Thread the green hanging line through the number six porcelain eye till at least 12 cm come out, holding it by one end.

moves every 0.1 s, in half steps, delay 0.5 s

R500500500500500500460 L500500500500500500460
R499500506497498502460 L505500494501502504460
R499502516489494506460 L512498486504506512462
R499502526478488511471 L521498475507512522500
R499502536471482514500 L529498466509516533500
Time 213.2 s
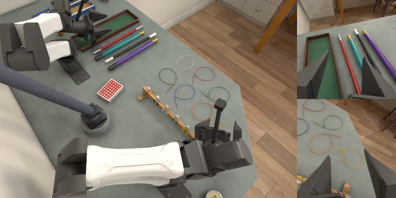C559 R553635307554558560583452472075 L449636426581544539530526408075

R498504544467478517500 L535496459513522538500
R494506552465474516500 L537498456511524539500
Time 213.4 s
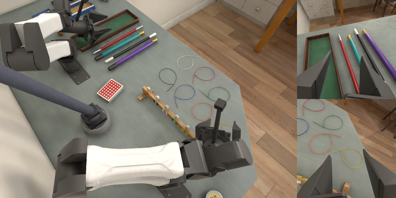C559 R553635308554559560583452472047 L449636426580545539530527408042

R493508558463472514500 L532498459511522534500
R492508563465468513500 L524500465506518528500
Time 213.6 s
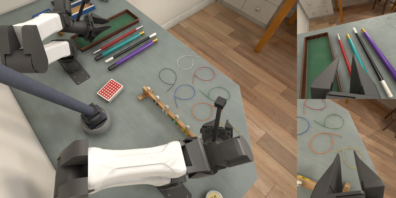C559 R553636310551563559585454476018 L451635424579548538526529408028

R491508569468464511500 L515500477500512517500
R491508576472462509500
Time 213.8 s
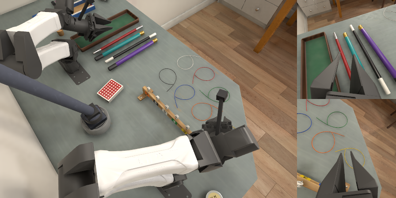C559 R554636313544571555589456485018 L454635421576555535517536408028

R494512579475460506500 L502498493
R495520578478458504500
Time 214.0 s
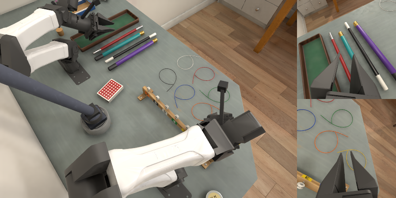C559 R553636318537578550591459495018 L457635417572562532506542409028

R495532574479458505500
R493544565478458511500
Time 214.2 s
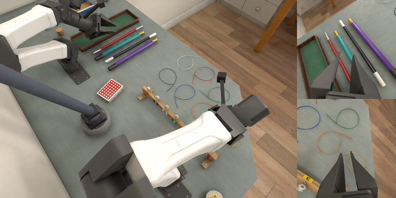C559 R553637324530584546592463508018 L458635415569566530499543410028

R494550556476460515500
R495550551475462516500
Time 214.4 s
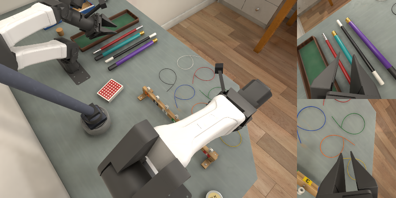C559 R553637329525587543592465518018 L459635415569566529499542409028

R495542544476468515500
R494534532481476514500
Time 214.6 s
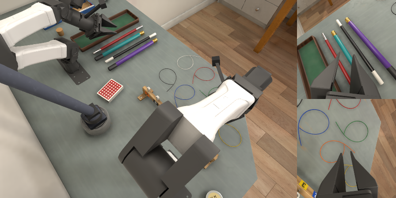C559 R553640338517590540588468534018 L459635415569567529499541409028

R494524519486484511500
hold
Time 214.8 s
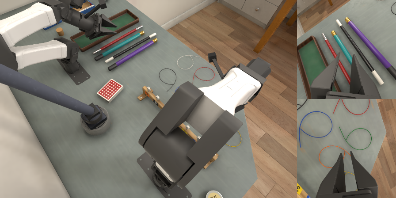C559 R553644343509593536585474546018 L459635415569567529499541409028

hold
hold
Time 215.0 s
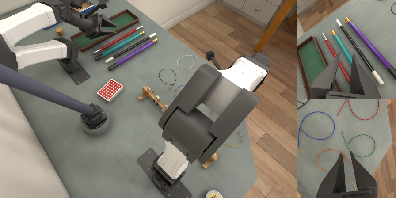C559 R553647346504595531581479554018 L459635415569567529499541409028

R500504503498498501500 L502498496502504503500
R498516504498498504500 L505498486506508508500
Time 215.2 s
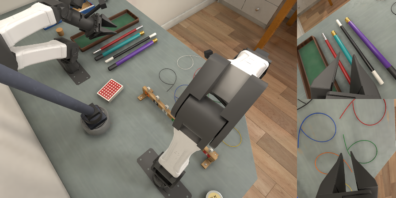C559 R552650349498597526578485560018 L459635415569567529499541409028

R496530505496496508500 L509498476508514514500
R495540506497496510500 L513496461511522522500
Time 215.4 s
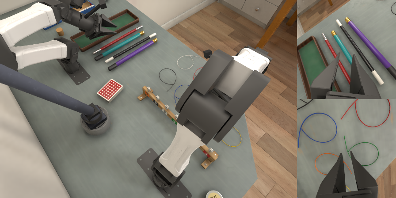C559 R552651349496597524577488562018 L459635415569567529499541409028

R496544508498496511500 L518494450513528528500
R498538507499496508500 L520494446515534531500
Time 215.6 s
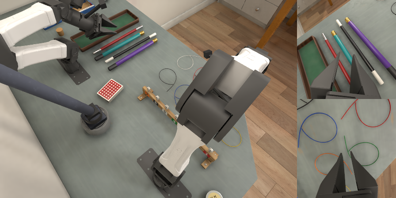C559 R552651349496597524577488562018 L459635414569567529498542409028

R498532504499498506500 L520496443513538531500
R500524500 L520496443511540529500
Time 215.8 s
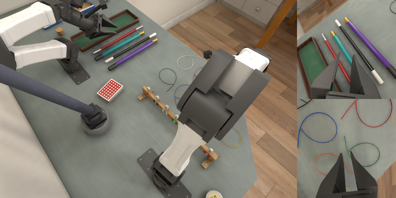C559 R552653349494597523577490563018 L460635413567568528494543410028

R500518500 L521494440510542527500
R499516498 L521494440509542526500
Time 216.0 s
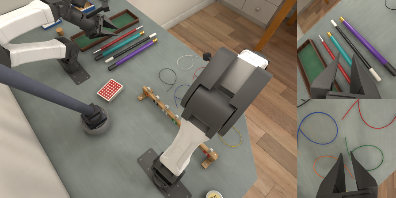C559 R552657350491597522577493563018 L461634409564572526484545412028

R500516497 L521494440509542523500
R499516498 L521494440507544520500
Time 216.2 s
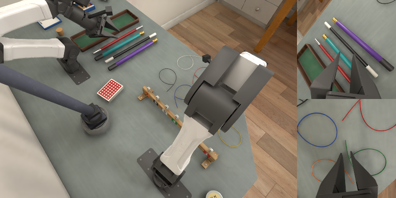C559 R552660350489597521577495564018 L463634404560577522471547416028

R499516498 L520494443506544518500
R499520498 L517496453506538515500
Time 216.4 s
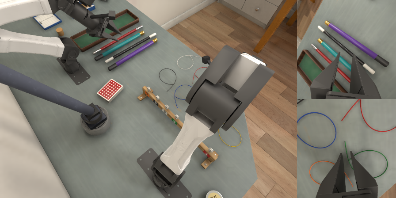C559 R552661350489597521576495564018 L465634399556581517458546422028

R499524498 L513496463506530511500
R500526497 L508496477504518505500
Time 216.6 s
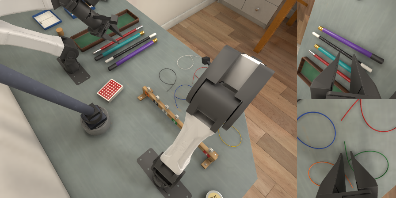C559 R552662350489597521577495564018 L467633394552584513445545429028

hold
L499500496
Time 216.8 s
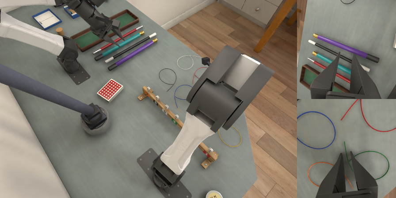C559 R552662350489597522577495564018 L469632389549587507434543438028

R500526497497500500482
hold
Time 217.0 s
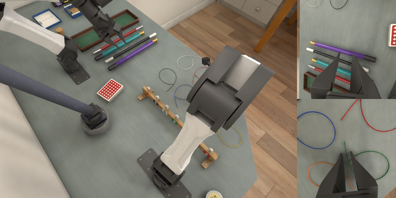C559 R552662350488597522577495564018 L470632385547588504427541445028

hold
hold
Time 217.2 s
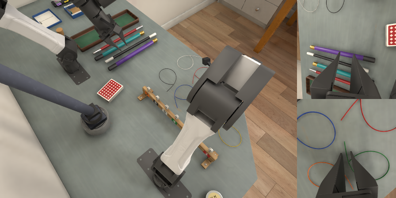C559 R552662351488597522576495564018 L471632384547588503425541448028

hold
hold
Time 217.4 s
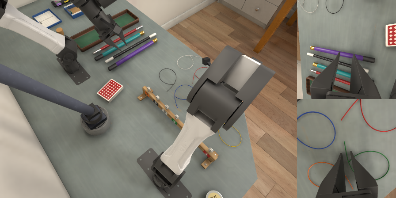C559 R551662350488597522576495564003 L471632384547588503425541448028

R502508499 L505498486507510502500
R499492498499500498500 L511498472512518503500
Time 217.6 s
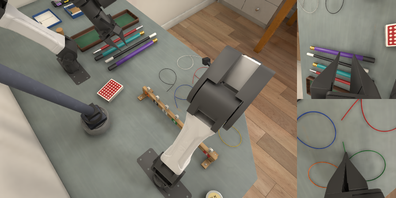C559 R551662350487597522576495564000 L471632384547588503425541448028

R494476499501492494500 L518496457515530504500
R492460499506482488500 L522494449517536503500
R490446503513474483500 L523492451514536502500
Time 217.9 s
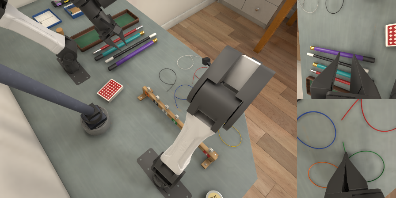C559 R551662350487597522576495564000 L471632384547588503425541448028

R486442505517472483500 L519492459511530502500
R490458503512478486500 L511494474
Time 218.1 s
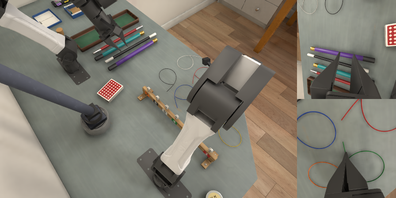C559 R551662350487597522576495564000 L471632382546589503423542452028

hold
hold
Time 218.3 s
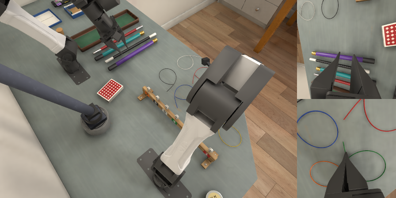C559 R550661350487597521575496566000 L472632379545589503419542460028

hold
R489496498503490498500 L508500487504508499500
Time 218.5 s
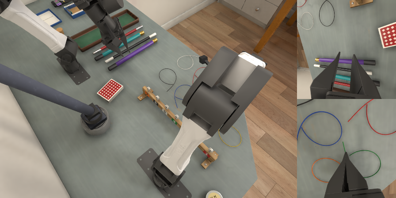C559 R549656350490597524569489572000 L474631374545589502415543470028

R479492498507482492500 L513502471509514498500
R470486497511472487500 L521506455510520497500
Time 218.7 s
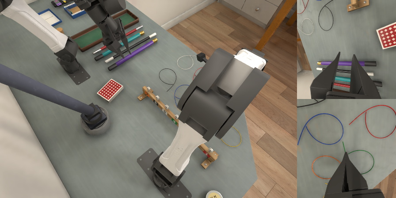C559 R549652350493596527563483575000 L475631372545589501414543475028

R466482498511466482500 L526508444512524496500
R462480498512462479500 L528508437512528496500
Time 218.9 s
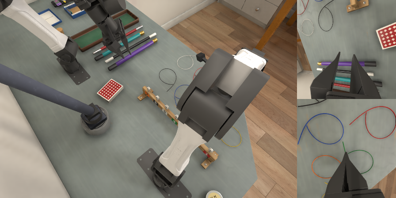C559 R549652350493596527563483576000 L475631372545589501413543475028

R460480500511462477500 L529508434512530499500
R460480497509460478500 L529508434512532499500
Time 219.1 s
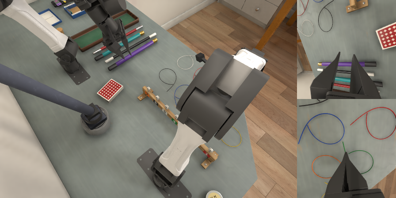C559 R547652350493596528560481578000 L476631370545590501413544479028

R460480497506458478500 L531510435510532497500
R460480497505458479500 L530510433512532496500
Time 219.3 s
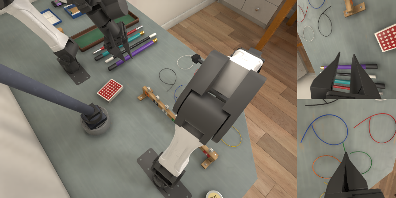C559 R545650350495595531551476583000 L478632365545589501412545486028

R459480495504458482500 L530510433512530496500
R458482494502456486500 L530510436514530495500
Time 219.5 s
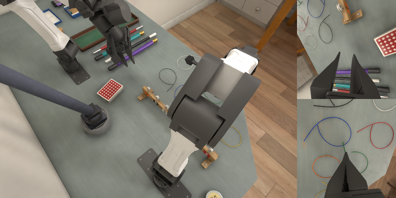C559 R541649350497594534540470587000 L480633360546589500411546496028

R457484492500454490500 L529510439514530492500
R458486494501454494500 L526510444517528490500
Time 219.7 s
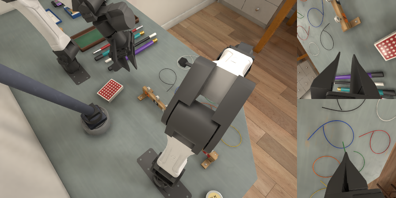C559 R538647350499594535527467590000 L482634354546589498411546506028

R459484498502454499500 L525512449521526487500
R460488500501454502500 L522512456524524485500
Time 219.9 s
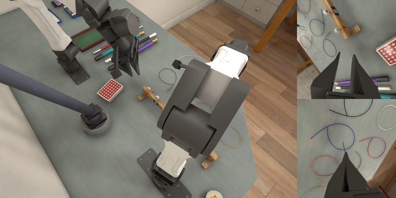C559 R534645350500593537513464592000 L485635349547588497413547515028

R459496498499454506500 L522512459527524483500
R458502496500454510500 L520510460530522480500
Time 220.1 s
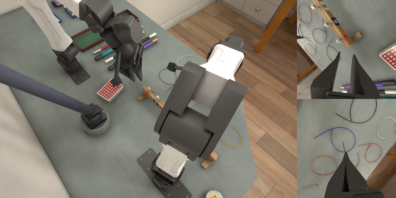C559 R532644349499593536503464593000 L487636345548588497415547522028

R459504495499454513500 L520510463532520479500
R462502496499456516500 L521510465533518478500
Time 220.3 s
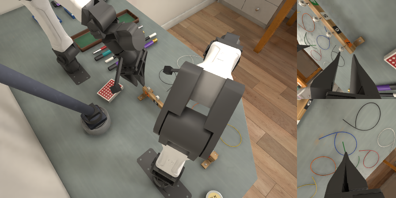C559 R527643349494593536487464592000 L489637339551586498419548534028

R465500493499456518500 L521508465534516475500
R468500491499458518500 L519506469529512476500
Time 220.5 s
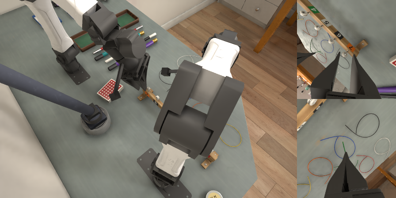C559 R525642349490593535478463590000 L490638336554584500423549541028

R469502488499460518500 L514504475523508481500
R473502487497466517500 L508502484513504488500
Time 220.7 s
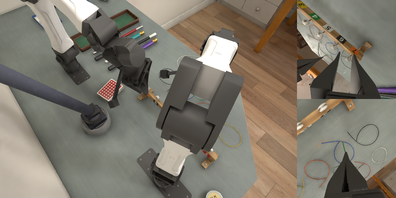C559 R520643348480593532464463585000 L492639332560580505430549552028

R482502489498472514500 L506500491
R490500493500482510500 L504500495503502498500
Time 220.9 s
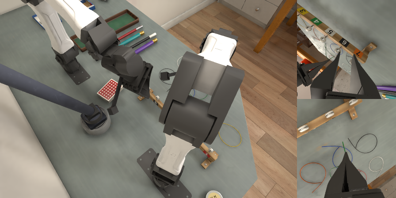C559 R517643348471591529455461580000 L494640330565575510436548560028

hold
hold
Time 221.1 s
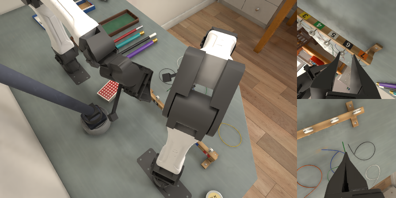C559 R515643347463590524448458575000 L495641327570570513441547566028

R498500504
hold
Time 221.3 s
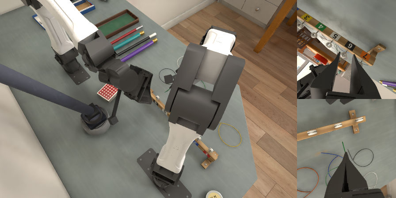C559 R513643345457588520444457570000 L495641327572568515442546567028

hold
hold
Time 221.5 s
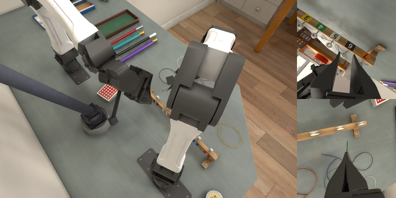C559 R512643345455587519442455569000 L495641327572568515442546568028

hold
hold
